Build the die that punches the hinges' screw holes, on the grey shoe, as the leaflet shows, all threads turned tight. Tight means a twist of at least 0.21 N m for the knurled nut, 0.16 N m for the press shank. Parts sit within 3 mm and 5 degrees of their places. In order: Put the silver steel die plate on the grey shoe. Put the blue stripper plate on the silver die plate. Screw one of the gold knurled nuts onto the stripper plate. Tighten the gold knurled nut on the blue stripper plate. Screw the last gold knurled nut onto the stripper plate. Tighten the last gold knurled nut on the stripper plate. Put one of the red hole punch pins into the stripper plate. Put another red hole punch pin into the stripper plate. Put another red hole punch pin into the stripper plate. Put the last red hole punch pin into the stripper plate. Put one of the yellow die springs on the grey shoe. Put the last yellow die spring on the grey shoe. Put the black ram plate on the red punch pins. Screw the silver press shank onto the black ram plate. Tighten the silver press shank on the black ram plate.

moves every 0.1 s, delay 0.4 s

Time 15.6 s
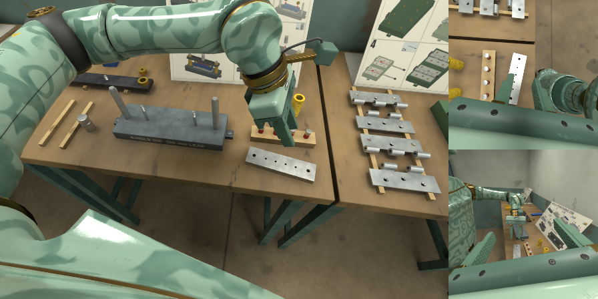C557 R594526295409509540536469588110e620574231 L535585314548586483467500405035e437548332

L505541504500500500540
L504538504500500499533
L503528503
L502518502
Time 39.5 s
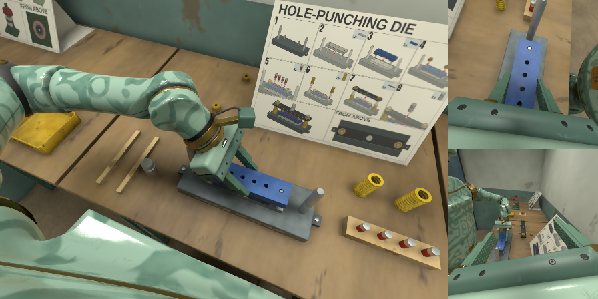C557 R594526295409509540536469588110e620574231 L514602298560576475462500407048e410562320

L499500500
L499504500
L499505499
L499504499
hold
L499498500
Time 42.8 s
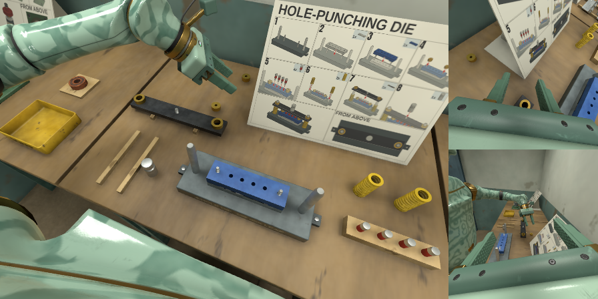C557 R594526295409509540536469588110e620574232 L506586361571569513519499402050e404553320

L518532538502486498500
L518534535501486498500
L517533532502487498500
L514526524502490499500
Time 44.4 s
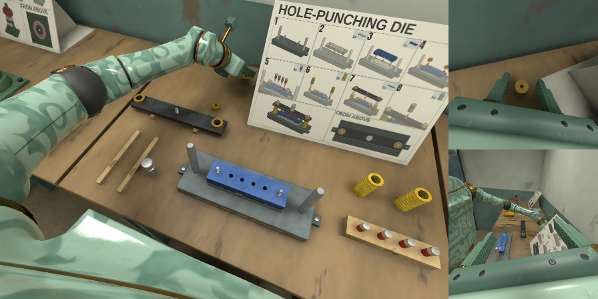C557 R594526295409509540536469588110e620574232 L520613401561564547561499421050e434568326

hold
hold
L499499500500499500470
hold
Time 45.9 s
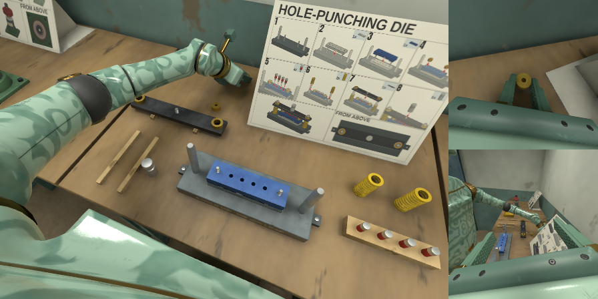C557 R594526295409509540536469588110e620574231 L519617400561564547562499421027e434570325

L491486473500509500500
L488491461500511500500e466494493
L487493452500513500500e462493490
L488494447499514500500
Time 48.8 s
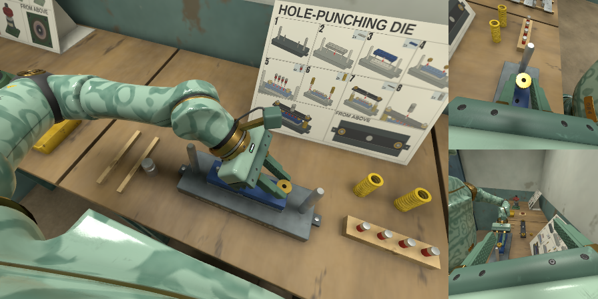C557 R594526296409509540536469588110e620574231 L530595291572563471463499407027e420567323

L500507500
L500506499
hold
L500501500
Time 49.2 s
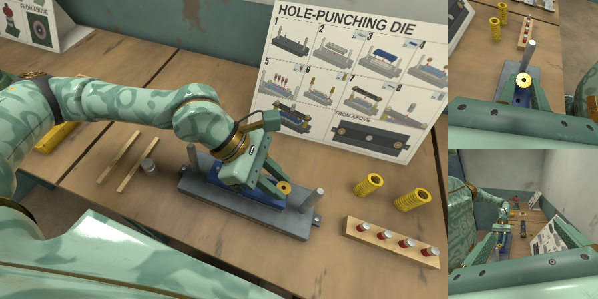C557 R594526296409509540536469588110e620574231 L530598292572563471463500407027e419569322

hold
hold
L500501500500500501511
hold
L500500500500500500500
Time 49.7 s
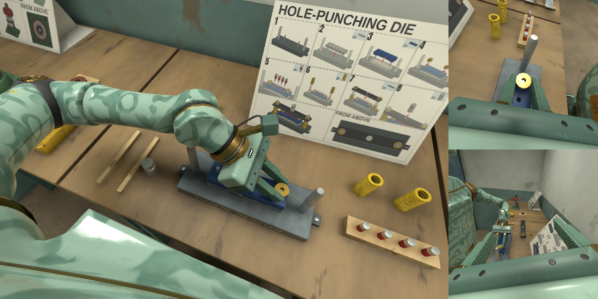C557 R594526296409509540536469588110e620574232 L530600292572563471463499407027e419569321

hold
hold
hold
hold
hold
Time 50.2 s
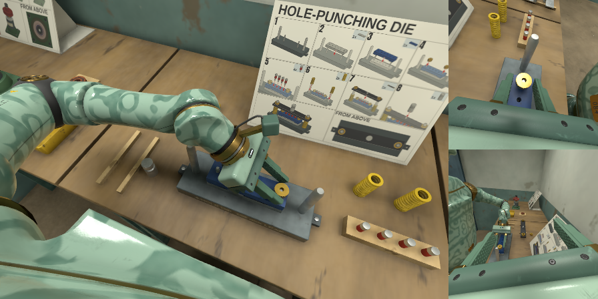C557 R594526296409509540536469588110e620574232 L530600292572563470463499407038e419569321

L500500499501500503500
L500501499503500506500
L500501500504500510500
L500502500505500513500
L500502499506500515500
L500501500507500516500
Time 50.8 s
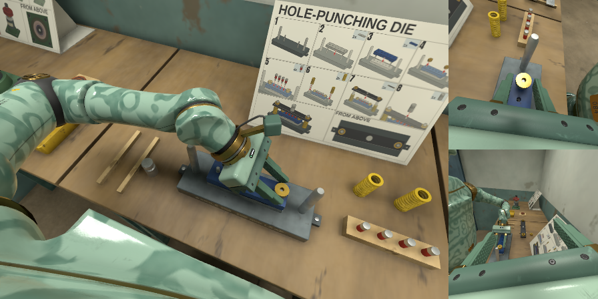C557 R594526296409509540536469588110e620574232 L530600292570566471463499407038e420569322

L500501500507500516500
L499501500507500516500
L498501500507500516500
L499500500507500516500
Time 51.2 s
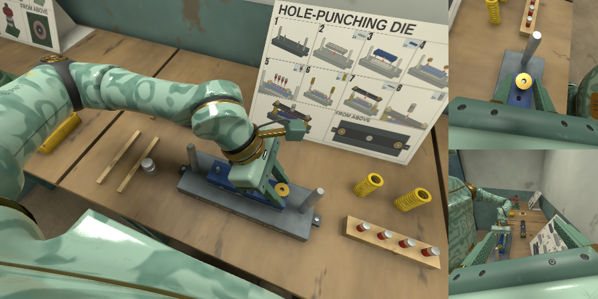C557 R594526296409509540536469588110e620574231 L530601291552582478462499407038e433561328

L499500500507500516500
L499500500506500516500
L499499500506500515500
L499499500506500514500
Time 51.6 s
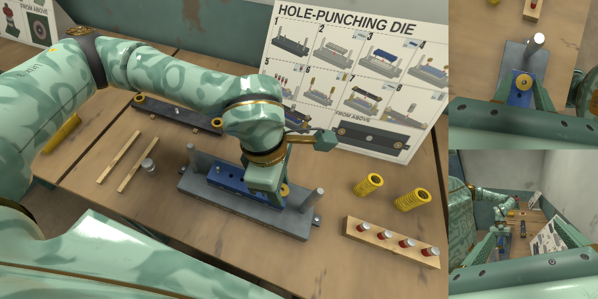C557 R594526296409509540536469588110e620574231 L530602291533593486462499407038e445554331

L499499500504500511500
L500499500503500507500
hold
hold
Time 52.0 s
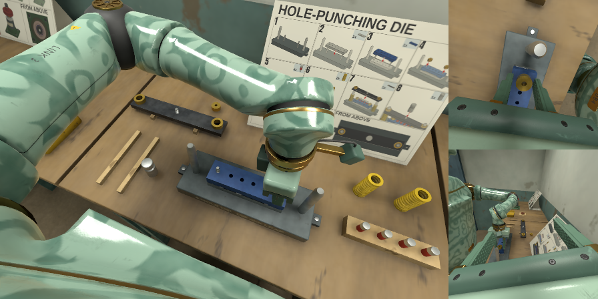C557 R594526296409509540536469588110e620574232 L530602291507600496462499407038e463543331

hold
hold
L500499499500497500500
L500499499500482500500
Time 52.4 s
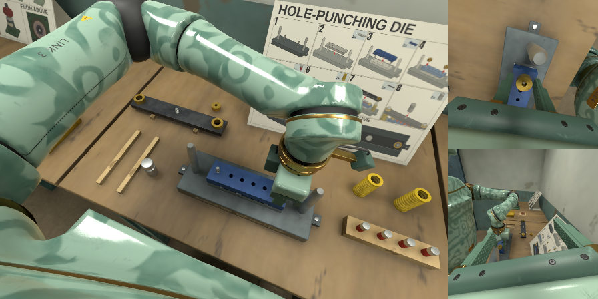C557 R594526296409509540536469588110e620574231 L530602291501600499463499407038e467540330

L500500499500467500500
L500500499500460500500
L500500500500461500500
L500499500500476500500
L500499499500492500500
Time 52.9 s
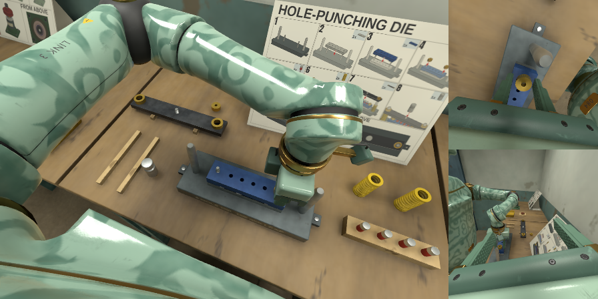C557 R594526296409509540536469588110e620574232 L530602291501600499488499401038e467542330

hold
L499500500500500500482
L499500500
hold
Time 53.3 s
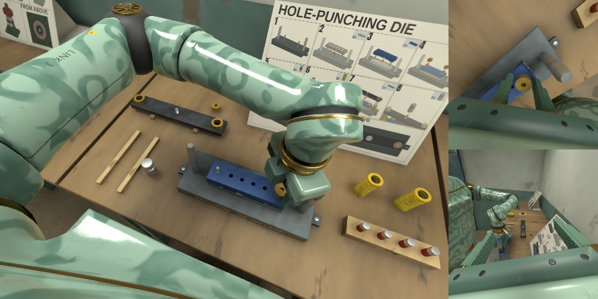C557 R594526296409509540536469588110e620574231 L530602291501600498526498403038e467546329

hold
L500500500500504500500
L500500500500521500500
L500500500500539500500
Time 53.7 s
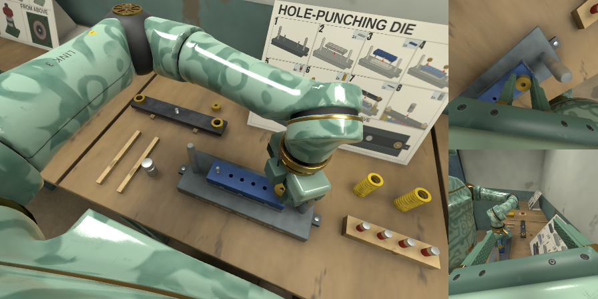C557 R594526296409509540536469588110e620574232 L530602291501600498526498403027e467546329

L500500500500547500500
L500500500500549500500
L500500500500549500500
L500500500500549500500e501488500
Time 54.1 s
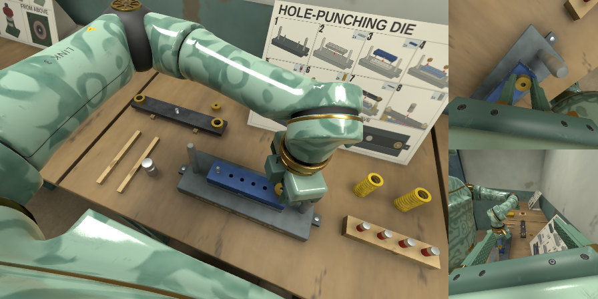C557 R594526296409509540536469588110e620574232 L530602291501600498495498400027e467542330

L499500501500549499500
L500500501500549499500
L500500501501549500500
L500500501501548500500
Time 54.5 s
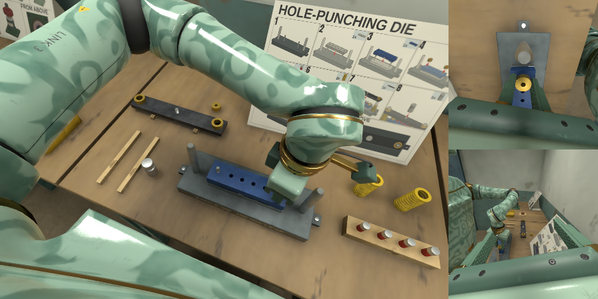C557 R594526296409509540536469588110e620574232 L530602291501600498428499430027e468536329

L500500501500548500500
L500500501500549500500
L500500501501549499500e501492499
L500500501500548499500
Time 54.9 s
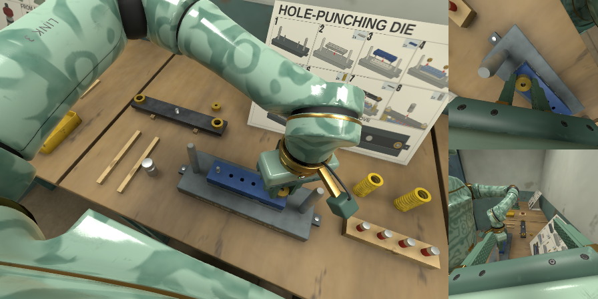C557 R594526296409509540536469588110e620574232 L530602291501600498400501498027e469530329

L500500501500548500500
L500500501500549500500
L500500501500549499500
L500500501500545499500
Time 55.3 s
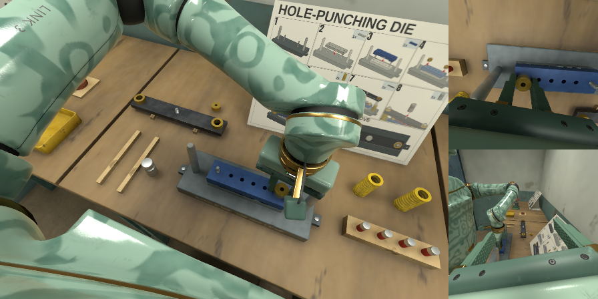C557 R594526295409509540536469588110e620574232 L530602291501600498420502560027e470526328

L500499501500528500500
hold
hold
hold
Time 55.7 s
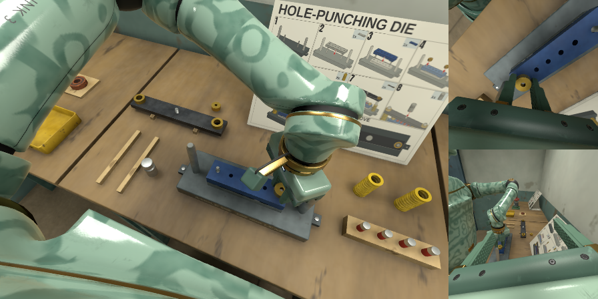C557 R594526295409509540536469588110e620574232 L530602291501600498481502598027e471521327

L500500500500500500511
hold
hold
hold
L499500500500487500500
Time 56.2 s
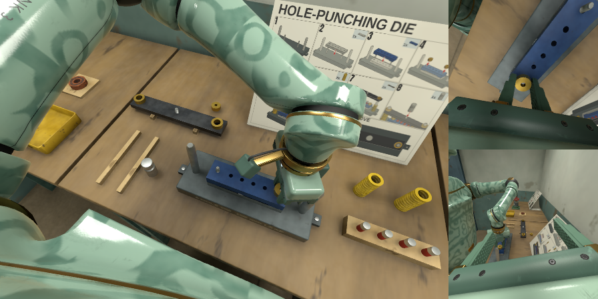C557 R594526295409509540536469588110e620574232 L530602291501600498497502600027e471520327

L500500500501465500500
L500500500501451500500
L500499499500447500500e496513504
L500499499500447500500
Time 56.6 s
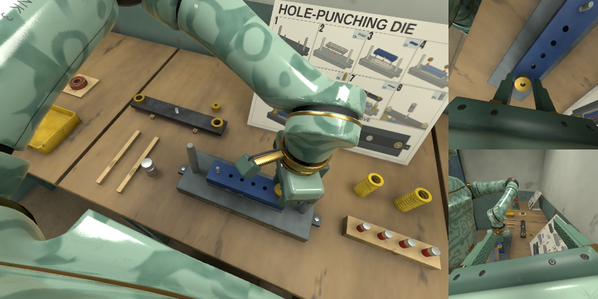C557 R594526295409509540536469588110e620574232 L530602291501600498498502600038e471520327

L499500500500447500500
L499500500500447500500
L500499499500447500500
L500500499500447500500
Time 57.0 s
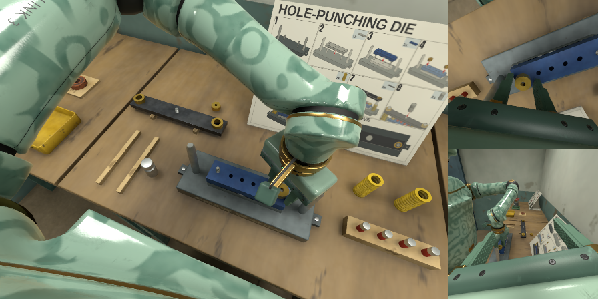C557 R594526295409509540536469588110e620574232 L530602291501600499437502578038e470524328

L500500500500446500500e497516502
L500500500500446500500
L500499499500447500500
L499499499501447500500
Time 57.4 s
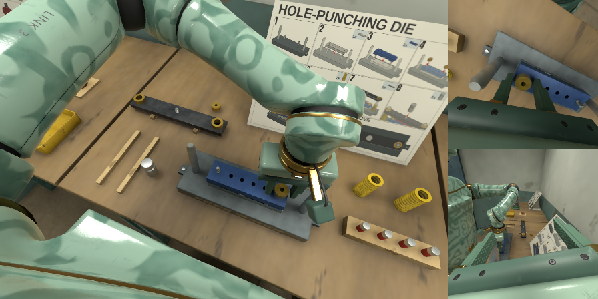C557 R594526295409509540536469588110e620574232 L530602291501600498400501497038e469530329

L499500500501447500500
L500500500500447500500e498519500
L500500499500447500500
L500500499500447500500
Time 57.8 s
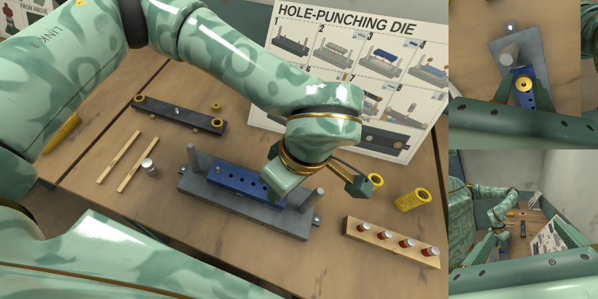C557 R594526295409509540536469588110e620574231 L530602291501600498435499424038e468537329

L500500499500447500500
L500499500500446500500
L500499500500446500500
L500500499500447500500e500520496
